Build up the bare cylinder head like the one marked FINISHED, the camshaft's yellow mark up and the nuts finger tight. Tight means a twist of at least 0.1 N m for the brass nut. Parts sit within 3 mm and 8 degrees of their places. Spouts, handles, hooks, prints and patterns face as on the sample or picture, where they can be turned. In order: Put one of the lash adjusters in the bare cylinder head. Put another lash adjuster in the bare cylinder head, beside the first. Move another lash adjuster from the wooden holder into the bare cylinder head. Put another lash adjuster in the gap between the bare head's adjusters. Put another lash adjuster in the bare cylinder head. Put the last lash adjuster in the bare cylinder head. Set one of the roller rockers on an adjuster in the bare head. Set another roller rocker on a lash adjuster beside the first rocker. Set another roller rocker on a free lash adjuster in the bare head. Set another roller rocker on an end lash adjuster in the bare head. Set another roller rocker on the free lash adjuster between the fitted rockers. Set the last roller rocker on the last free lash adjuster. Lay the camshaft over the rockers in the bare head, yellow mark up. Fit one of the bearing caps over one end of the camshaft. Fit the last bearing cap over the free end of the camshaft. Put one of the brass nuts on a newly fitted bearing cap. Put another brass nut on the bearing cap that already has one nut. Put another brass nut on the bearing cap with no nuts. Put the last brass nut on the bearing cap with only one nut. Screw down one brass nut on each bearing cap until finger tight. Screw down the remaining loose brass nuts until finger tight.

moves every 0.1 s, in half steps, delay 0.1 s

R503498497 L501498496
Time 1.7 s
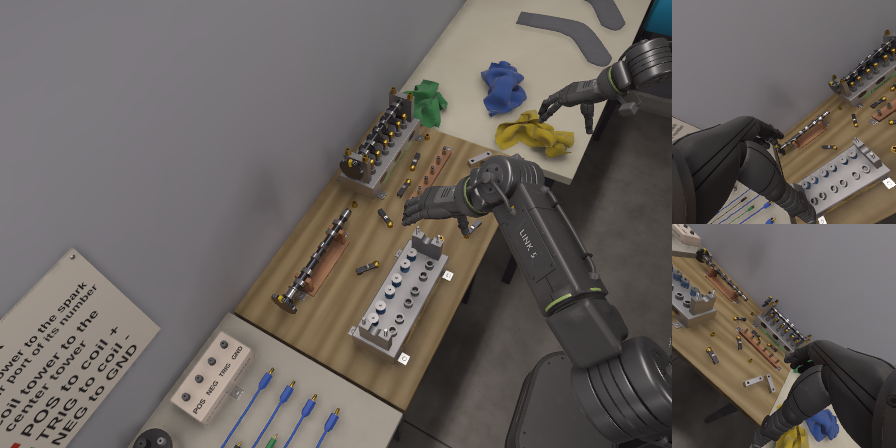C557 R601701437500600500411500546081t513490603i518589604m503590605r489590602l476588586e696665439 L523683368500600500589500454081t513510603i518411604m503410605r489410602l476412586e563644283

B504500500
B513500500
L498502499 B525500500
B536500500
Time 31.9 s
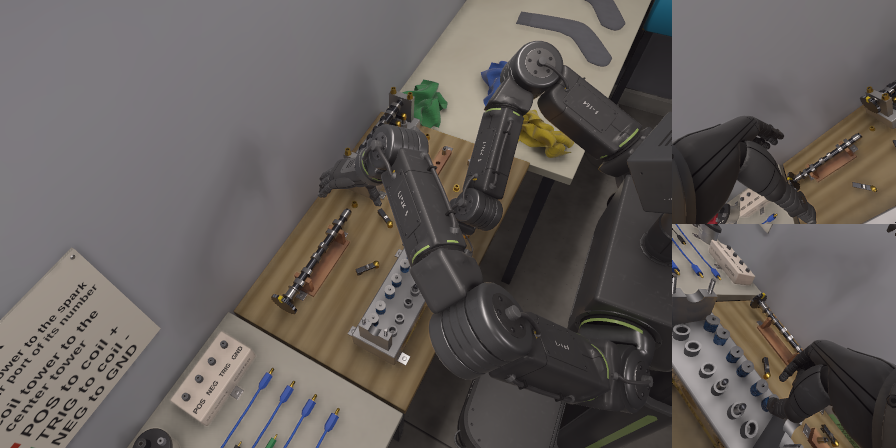C557 R519736387497600500404497528014t512521604i513558606m505537562r492534553l482533549e576666440 L486683386500600500589500454081t513510603i518411604m503410605r489410602l476412586e526644301

R525438618e605488577
R526454624e606502573
R525468628e605514567
R527486632500502497500e600528561
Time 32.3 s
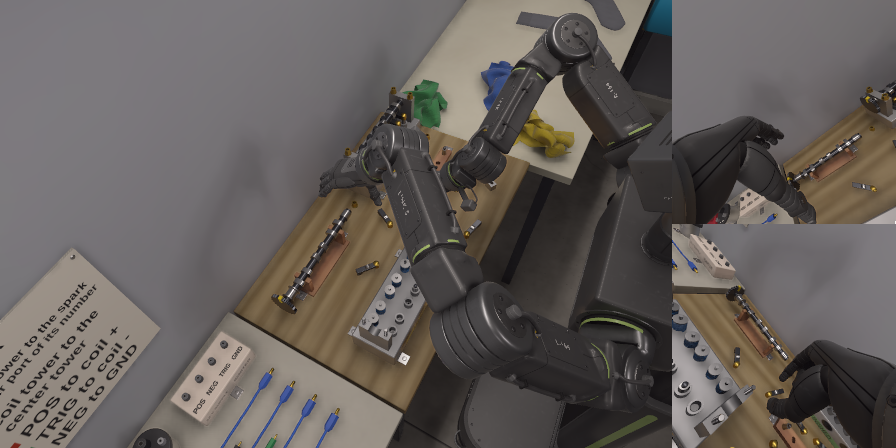C557 R523726407497600500404497528014t512521604i513558606m505537562r492534555l482533550e595663454 L486683386500600500589500454081t513510603i518411604m503410605r489410602l476412586e526644301

R527502632e594536553
R526524627
R524542623
R523564611501500498500
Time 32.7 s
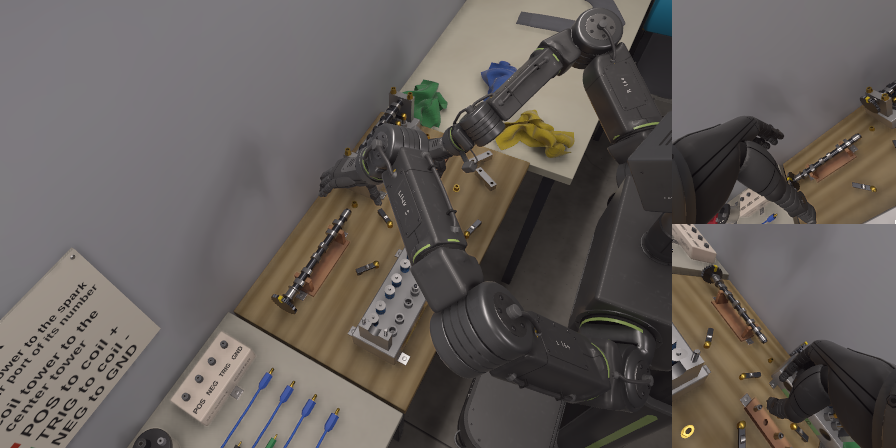C557 R527727430498600500404498529014t512521604i513558606m505537562r492534555l482533550e612669464 L486683386500600500589500454081t513510603i518411604m503410605r489410602l476412586e526644301

R522582603
R520594593
R518596586501500498500
R515590577
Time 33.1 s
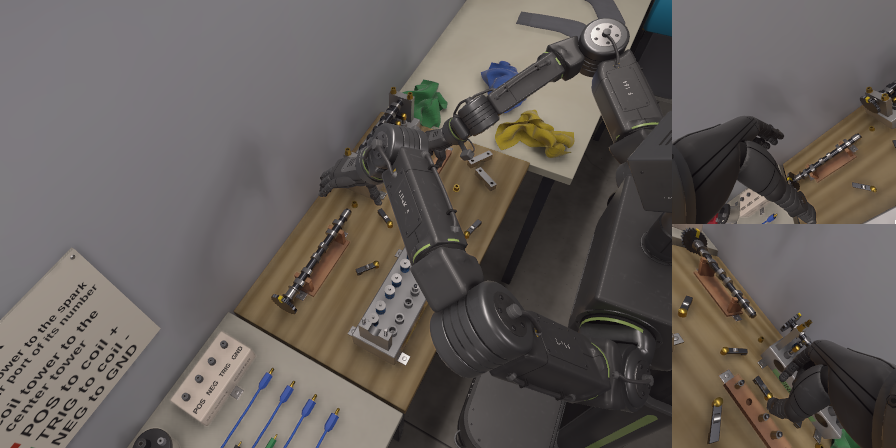C557 R531741448499600500404499528014t512521604i513558606m505537562r492534555l482533550e622679469 L486683387500600500589500454081t513510603i518411604m503410605r489410602l476412586e526644301

R514578565
R512560548
R509540533
R506520518
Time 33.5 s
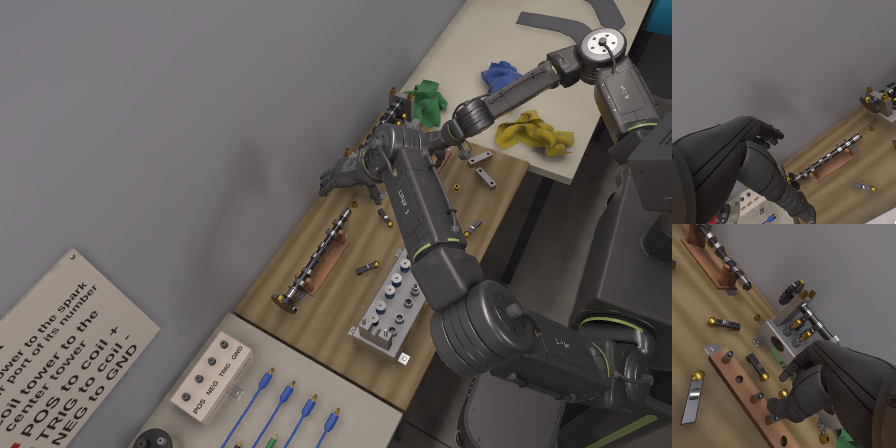C557 R533755459500600500404500528014t512521604i513558606m505537562r492534555l482533550e625687471 L486683387500600500589500454081t513510603i518411604m503410605r489410602l476412586e526644301

hold
hold
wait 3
R499498494
hold
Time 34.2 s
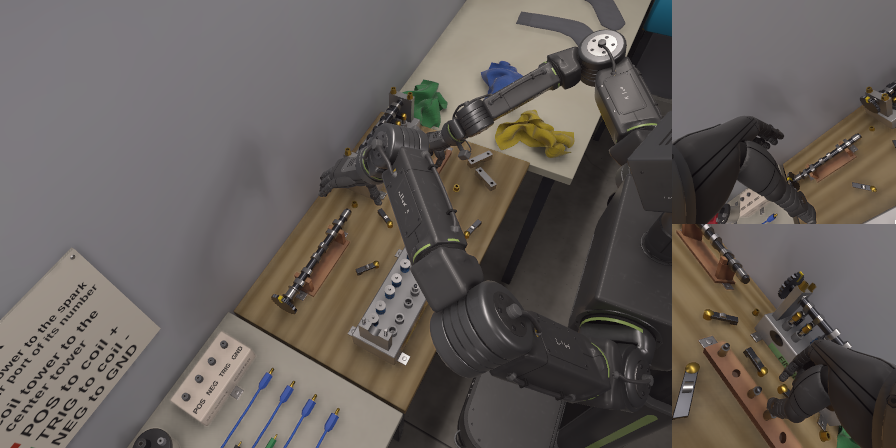C557 R533756461500600500404500528014t512521604i513558606m505537562r492534555l482533550e626688471 L486683387500600500589500454081t513510603i518411604m503410605r489410602l476412586e526644301

R499498494
hold
hold
hold
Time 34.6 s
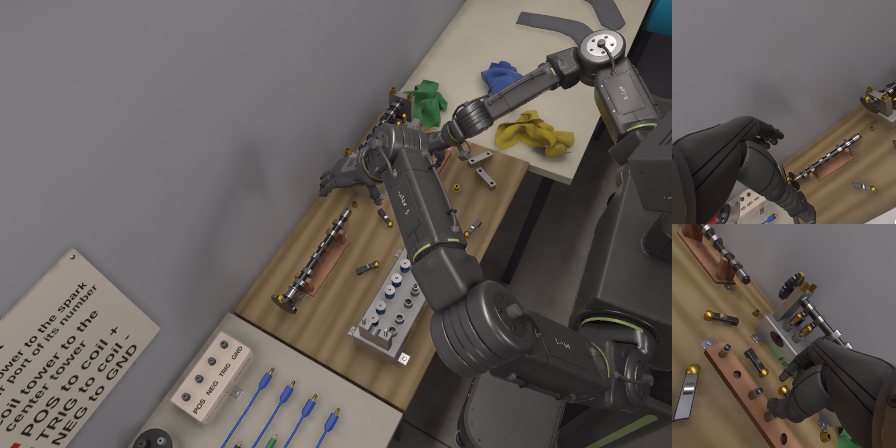C557 R533756461500600500404500528014t512521604i513558606m505537562r492534555l482533550e625688471 L486683387500600500589500454081t513510603i518411604m503410605r489410602l476412586e526644302

R501512493
R499524489
R497534487
R497534487
R498532490
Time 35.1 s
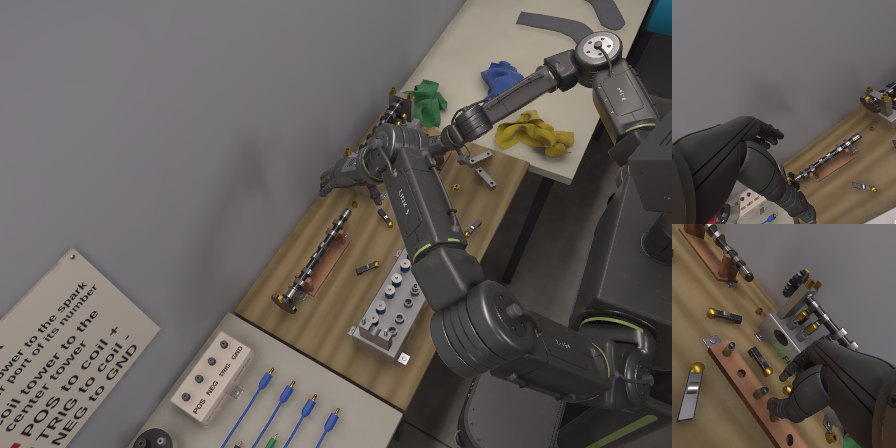C557 R533760460500600500404500528014t512521604i513558606m505537562r492534555l482533550e624689471 L486683386500600500589500454081t513510603i518411604m503410605r489410602l476412586e526644302

R499528492
R501526496
R503522497
R501514498
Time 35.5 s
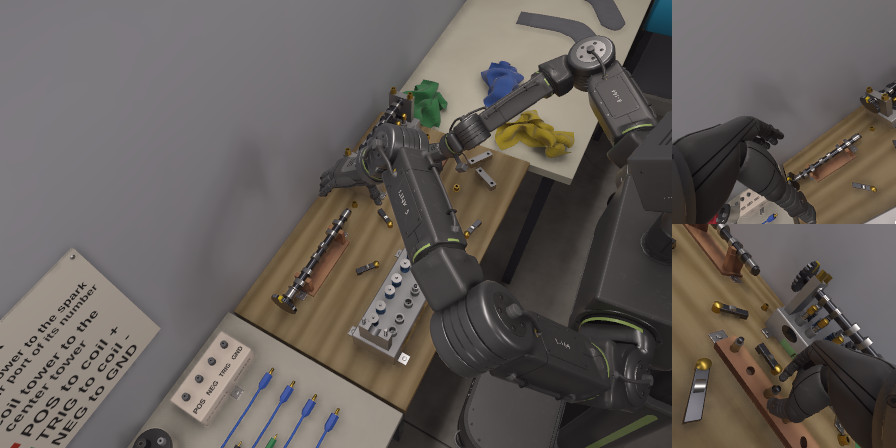C557 R532765458500600500404500528014t512521604i513558606m505537562r492534555l482533550e622692471 L486683387500600500589500454081t513510603i518411604m503410605r489410602l476412586e526644301

hold
hold
hold
Rt500502500i500496500
Rt500504500i500494500
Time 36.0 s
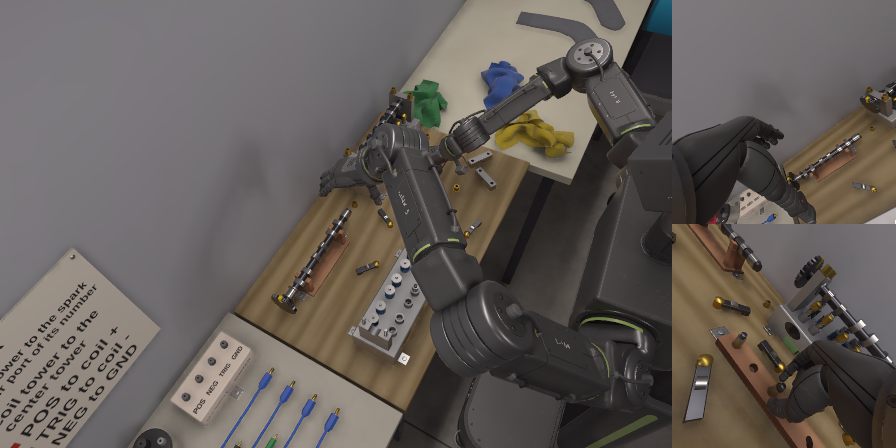C557 R532767459500600500404500528014t512521604i513558606m505537562r492534555l482533550e621692471 L486683387500600500589500454081t513510603i518411604m503410605r489410602l476412586e526644301

Rt500504500i500494500
Rt500504500i501494500
Rt500503500i501494500
Rt500503500i501494500
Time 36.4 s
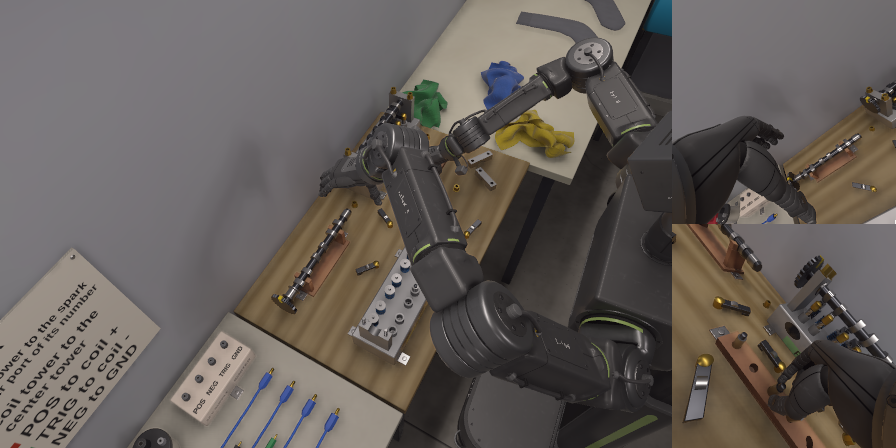C557 R532767459500600500404500528007t513525604i513552606m505537562r492534555l482533550e621692471 L486683387500600500589500454081t513510603i518411604m503410605r489410602l476412586e526644301

Rt500504500i501494499
Rt500504500i500498499
Rt501504499i501494498
Rt501509497i502489496m500500498r500500498l500500498
